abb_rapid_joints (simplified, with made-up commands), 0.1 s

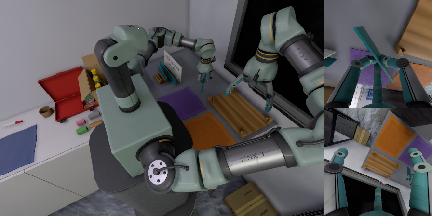R joints 116 25 -84 97 -111 130 120, 444 -89 396, 0 0 -100, 0 100 0, 142, tips 0 -82 147, 71 41 147, -71 41 147. L joints 95 48 -105 93 -115 93 -27, 527 301 125, 0 -1 -100, 73 -69 0, 1, tips 0 11 146, 5 -4 146, -5 -4 146. Torso joints 471. Base. Camera 24 -355 851, 18 62 -77, 91 -41 -12
T_ROB_R: MoveAbsJ [115.7,25.0,-83.7,97.0,-111.1,129.8,119.6], v10, fine, tool0;
T_ROB_R: g_MoveTo 142.1;
T_ROB_R: Set_thumb [0.0,-81.8,146.7];
T_ROB_R: Set_index [70.7,40.8,146.7];
T_ROB_R: Set_middle [-70.7,40.8,146.7];
T_ROB_L: MoveAbsJ [94.5,48.1,-104.9,92.9,-115.3,93.3,-27.2], v10, fine, tool0;
T_ROB_L: g_MoveTo 1.0;
T_ROB_L: Set_thumb [0.0,11.4,146.3];
T_ROB_L: Set_index [5.4,-4.5,145.9];
T_ROB_L: Set_middle [-5.5,-4.5,145.7];
Set_torso [470.6];
Set_base [0.0,0.0,0.0];

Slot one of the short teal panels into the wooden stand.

T_ROB_R: MoveAbsJ [115.7,25.0,-83.7,97.1,-111.1,129.8,119.7], v10, fine, tool0;
T_ROB_L: MoveAbsJ [93.5,36.8,-105.2,73.5,-111.1,92.2,-47.6], v800, fine, tool0;
T_ROB_L: g_MoveTo 17.5;
T_ROB_L: Set_thumb [1.0,-10.4,132.4];
T_ROB_L: Set_index [-15.6,12.4,127.9];
T_ROB_L: Set_middle [15.5,11.5,127.7];
Set_base [0.1,0.0,0.0];
